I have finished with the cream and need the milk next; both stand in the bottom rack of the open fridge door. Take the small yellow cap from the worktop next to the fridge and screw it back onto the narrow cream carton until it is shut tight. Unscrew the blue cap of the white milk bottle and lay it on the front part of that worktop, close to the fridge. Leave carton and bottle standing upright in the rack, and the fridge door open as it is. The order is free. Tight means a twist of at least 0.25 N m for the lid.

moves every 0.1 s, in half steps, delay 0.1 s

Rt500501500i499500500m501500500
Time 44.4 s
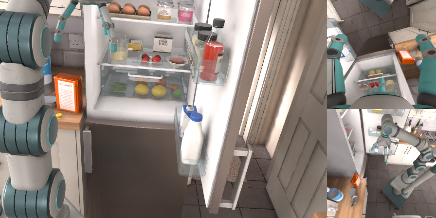C529 R448570487500600500428500569184t500394679i591553679m409553679e434545391

R495506503499494497500t500512500i490494500m510494500
R489518509497486495500
R480532517494476494500t500510499i491495499m509495499
R473542519492470491500t500507499i491495499m509495499
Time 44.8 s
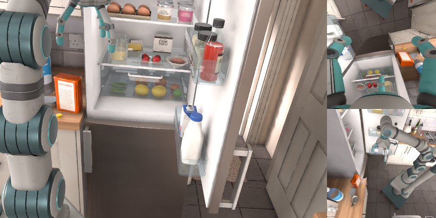C529 R446573488503600499423503563169t500406679i582547679m418547679e434546391

R470548522491466489500t500506500i490494500m510495500
R470546522493466487500t500506500i490494500m510494500
R470548522495466488500t500506500i489494500m511494500
R469548519496466486500t500507500i490494500m510494500
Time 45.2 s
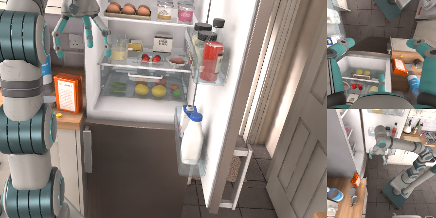C529 R440583493512599494410514541146t500414679i570541679m430541679e432546395

R469548519496466486500t500508500i490494500m510494500
R469548519498466487500t500509500i490494500m510494500
R468546521498466487500t500509500i490494500m510494500
R468546521500466487500t500509500i490494500m510494500
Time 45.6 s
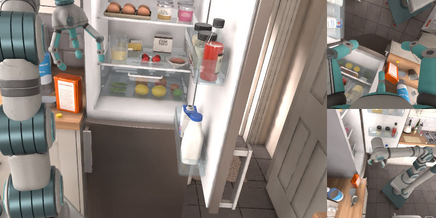C529 R433594497524597496404525515120t500424679i558533679m442534679e430547396

R469548519500466487500t500509500i490494500m510494500
R469546518502466486500t500509500i490494500m510494500
R469548519502466486500t500512500i490494500m510494500
R467548519504464487500t500512500i489494500m510494500
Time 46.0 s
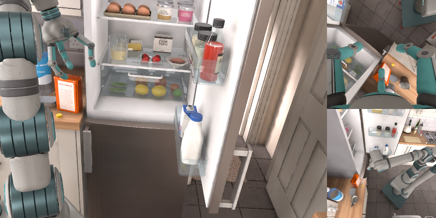C529 R427605502535594504407535490094t500435679i546526679m454527679e429547396

R467550517504464487500t500512500i489494500m510494500
R469546518506466487500t500512500i489494500m510494500
R469548518506466489500t500512500i490494500m510494500
R468548515506466489500t500512500i495497500m505497500
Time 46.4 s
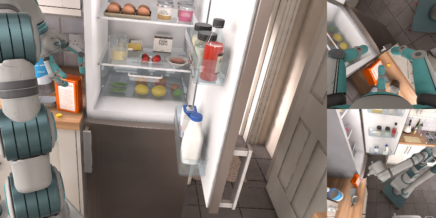C529 R420615507542589517417545467065t500451679i533519679m466520679e428547394

R468548515508466488500t500512500i497498500m504498500
R469548518510466488500t500502500i498499500
R469550518509464490500t500506498i489494496m512493496
R470550516509464490500t500505500i499500500m501499500
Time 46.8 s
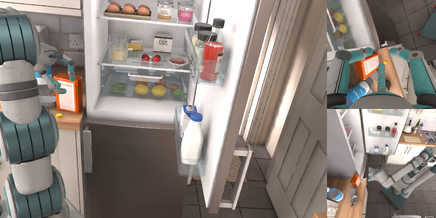C529 R413626511544584533433555449050t500461679i528516679m471517679e428548393

R472550516511466491500t500508498i492496497m508495497
R473550519513466492500t500502501i505503502m495503502
R471552518513464493500
R472552516513464493500
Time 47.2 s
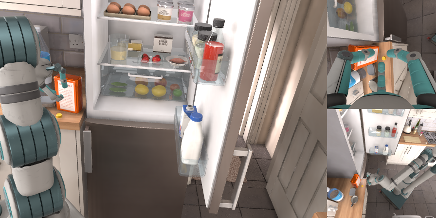C529 R406638516539577550453563438040t500468678i524514678m475514678e428548391

R473552519514464494500
R474552521514466496500
R476556524514466496500
R476562528516464497500
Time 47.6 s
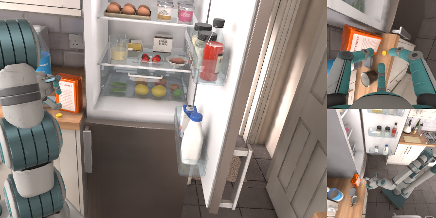C529 R399649521528570566474571435046t500467679i528517679m472516679e428550391

R482562532513470500500
R491556535508480500500
R502542534506490502500
R506530527
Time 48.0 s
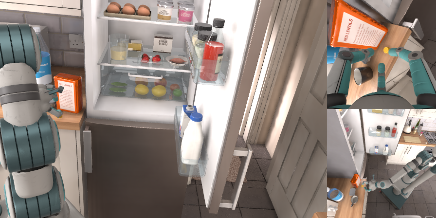C529 R395662528516565575488576436046t500467679i528517679m472516679e426553397

R505514518501498503500
R503504509
hold
hold
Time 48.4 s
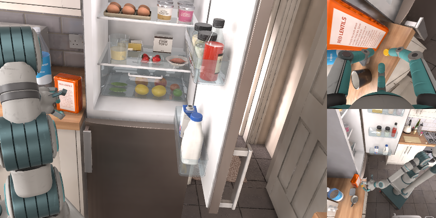C529 R396665532514564575488577437046t500467679i528517679m472516679e426556401

hold
hold
R504510514
R506518527
R507522532501500498500
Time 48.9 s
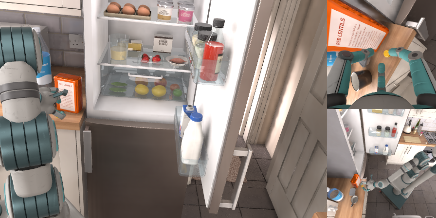C529 R397667534514564575488577437046t500467679i528517679m472516679e425556402

R506522527
R503520516
R501514504500500500500
R500510500
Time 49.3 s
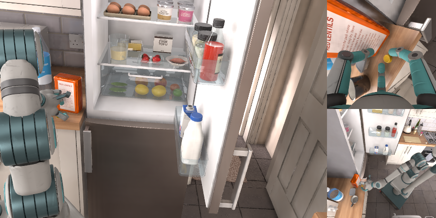C529 R398672539515564575488577437046t500467679i528517679m472516679e424559408

R500510500
R500508500
R500506500
R500506500
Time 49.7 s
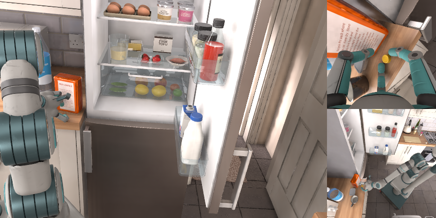C529 R397673539515564575488577437045t500467679i528516679m472515679e423560409

Ri500501500
hold
Rm499502500
Rt500505500i496499500m504499500
R500502500
R497502501t500505500i496499500
Rt500505500i496499500m504499500
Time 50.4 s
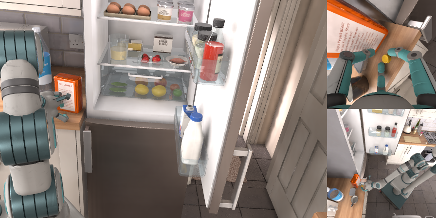C529 R397674539515564575488577437039t500471679i526514679m474514678e423560409

R500502500t500505500i496498500m504499500
R500504500t500505500i496498500m504499500
R500504500t500505500i496498500m504498500
R500506500t500505500i500501500m499501500
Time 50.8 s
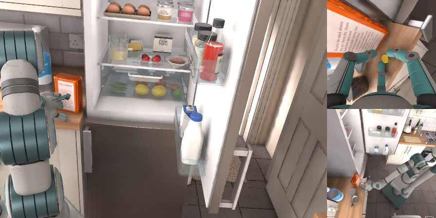C529 R397674539515564575488577437029t500477679i522512679m478512678e423560410

Rt500505500
R502506501t500505500
Rt500505500
R500506500t500505500m499503501
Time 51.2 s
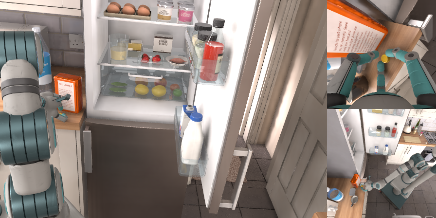C529 R397674539515564575488577437024t500483679i522510678m478510678e423560410

R500508500t500505500
Rt500505500
Rt500505500
Rt500505500
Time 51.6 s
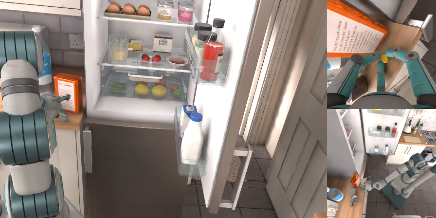C529 R397674539515564575488577437020t500489679i522510678m478510677e423560410

Rt500502498i496501499m503501500
R500510500t500505496i491498496m508498497
Rt500508494i485495493m513495494
Rt500508495i485495493m514496494
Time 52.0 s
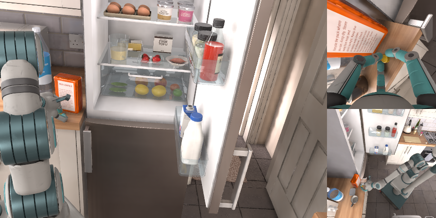C529 R397675539515564575488577437015t500494677i522509677m479509677e423561410

R502504501t500505497m513497494
hold
Rt500503498m514498494
R503498499
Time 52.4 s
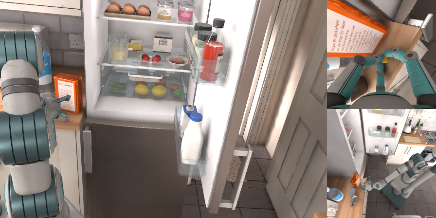C529 R397675539515564575488577437011t500498675i520507677m479507676e423561410

R503474499
R504446495500502500500i486497494
R518430476500508500500
R534426458500514500500
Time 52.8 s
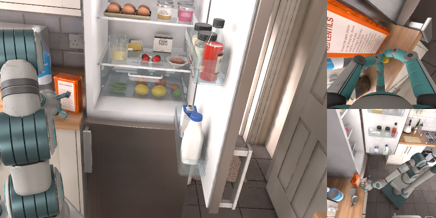C529 R398669538515564575488577437011t500498674i520507677m479507677e424558407

R546432447500520500500t500502499
R553440439498524499500i485498493
R556446436498526499500
R562450438499526497500
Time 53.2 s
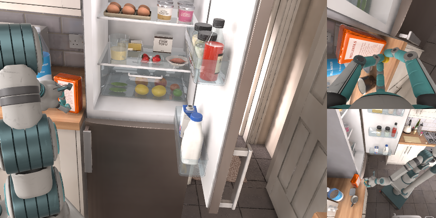C529 R407655527524564573479577439010t500498674i520507677m479507677e429552392

R570454444499524497500
R576456451499524497500i485497493m515498493
R582458459498524499500t500501499
R588460467498522499500
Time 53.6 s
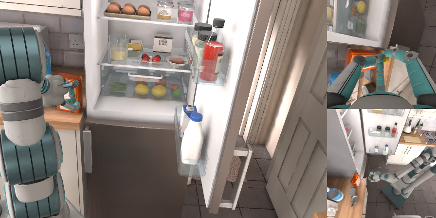C529 R423644514537564567469577444010t500498674i520507677m479507677e436550378

R593462473501520498500
R593466477501520498500
R595466484499520497500
R598468487499518497500
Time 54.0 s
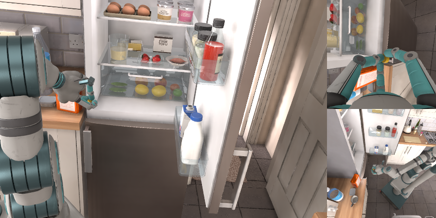C529 R443636508546564561461577449011t500498674i520507677m479507677e440550368

R599470491501516498500
R599472493501516498500t500501500
R600472496501516498500
R600474496501516498500i484498493
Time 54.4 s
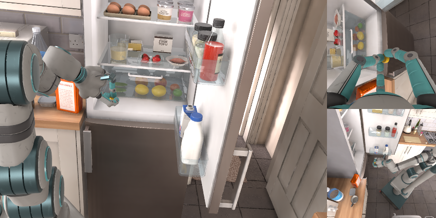C529 R465629505553564555455577454011t500498674i520507677m479507677e437550363

R600474496501516498500m515499493
R600474496501514498500
R602476496501514498500
R602480496501512498500i484498492
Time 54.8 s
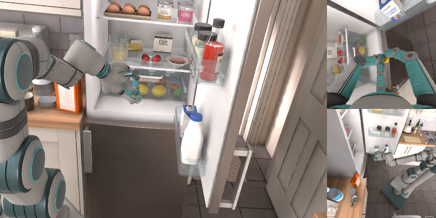C529 R487624504558564549451576459011t500498675i520507677m479508677e433550365

R603484499501510498500
R601488498501508498500
R589494499501506498500m516498493
R571498499
